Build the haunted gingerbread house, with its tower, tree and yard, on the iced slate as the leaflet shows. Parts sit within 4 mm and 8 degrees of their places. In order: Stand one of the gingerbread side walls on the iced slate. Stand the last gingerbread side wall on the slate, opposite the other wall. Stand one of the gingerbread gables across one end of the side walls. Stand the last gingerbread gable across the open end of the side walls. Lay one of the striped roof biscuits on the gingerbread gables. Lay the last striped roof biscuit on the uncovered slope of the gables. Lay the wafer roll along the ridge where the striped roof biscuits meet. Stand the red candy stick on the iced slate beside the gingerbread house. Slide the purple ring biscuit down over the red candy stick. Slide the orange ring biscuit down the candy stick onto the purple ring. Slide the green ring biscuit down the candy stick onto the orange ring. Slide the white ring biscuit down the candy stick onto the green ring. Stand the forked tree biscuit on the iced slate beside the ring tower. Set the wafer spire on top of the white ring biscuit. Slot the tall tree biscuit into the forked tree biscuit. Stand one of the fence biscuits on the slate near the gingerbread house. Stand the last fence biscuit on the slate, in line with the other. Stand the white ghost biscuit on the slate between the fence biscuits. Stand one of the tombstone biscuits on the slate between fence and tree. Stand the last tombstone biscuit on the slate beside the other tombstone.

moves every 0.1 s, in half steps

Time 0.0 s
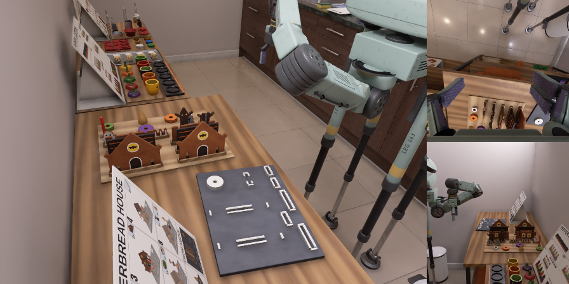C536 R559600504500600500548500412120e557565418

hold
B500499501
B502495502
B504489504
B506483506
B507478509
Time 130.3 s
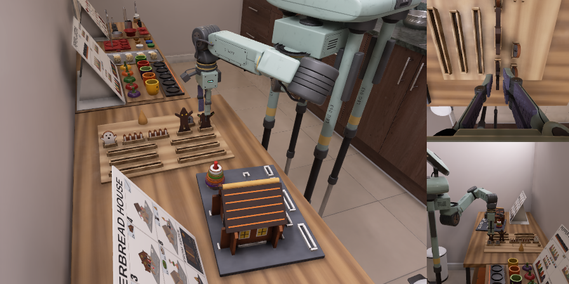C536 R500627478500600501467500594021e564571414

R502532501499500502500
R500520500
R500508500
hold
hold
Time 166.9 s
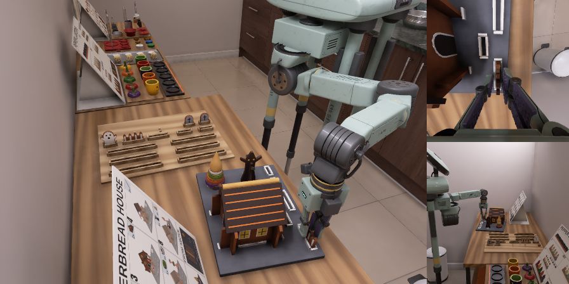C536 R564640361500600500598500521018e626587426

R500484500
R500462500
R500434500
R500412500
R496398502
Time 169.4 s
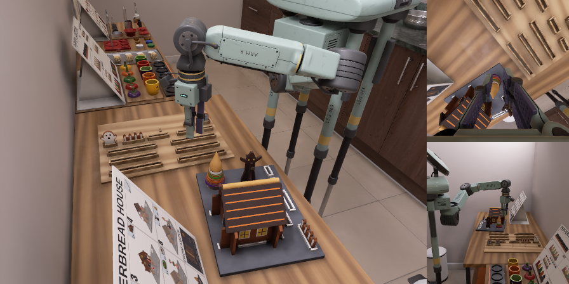C536 R490608418501600500535499594021e580564417

R414508565499466502500e414508494
R415510563499468502500
R417510564502468501500e415502507
R418508562502468501500e412514507
R418510562499468502500e412508515
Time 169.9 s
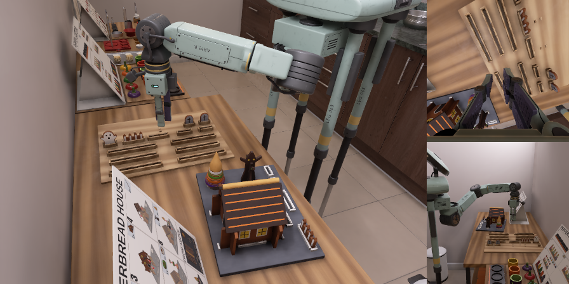C536 R467611435501600501505499600021e556566417

R417510564499466502500
R419508561499466502500
R426510554499466502500e425502531
R438512547499468502500e434520522
R452516538502472501500e448524515
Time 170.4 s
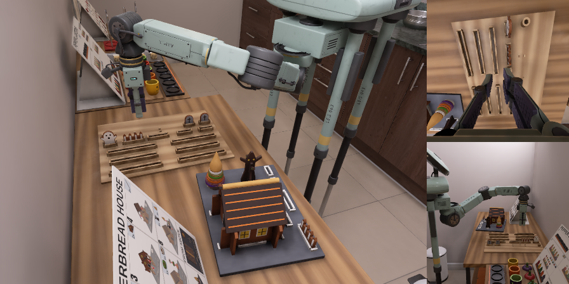C536 R447614450501600500474500596021e534567425

R462520527502480501500
R467532523499490502500
R469546524
R476558517
R485560511
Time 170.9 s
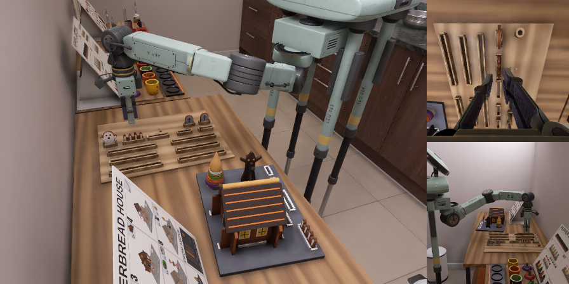C536 R439625456501600500467500594021e525573428

R495552504
R499540502
R500522500
R500506500
hold
hold
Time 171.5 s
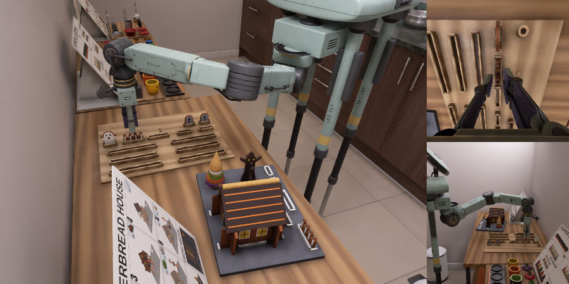C536 R439633456500600500467500594021e524576427

R500508500
R500520500
R500530500
R500536500
R500530500
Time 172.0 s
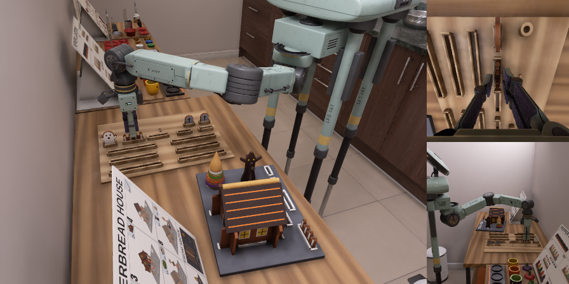C536 R439638457500600500467500594021e524579426

R500518500
hold
hold
R500500500500500500487
hold
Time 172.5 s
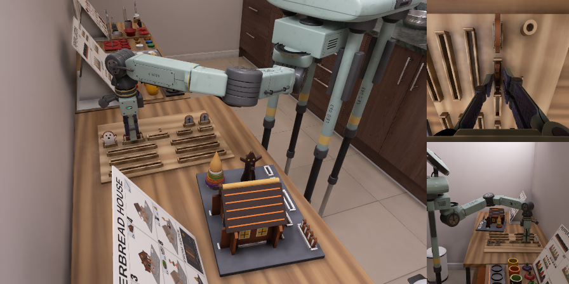C536 R439641457500600500467500594020e524580426

hold
hold
hold
hold
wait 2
R500482500
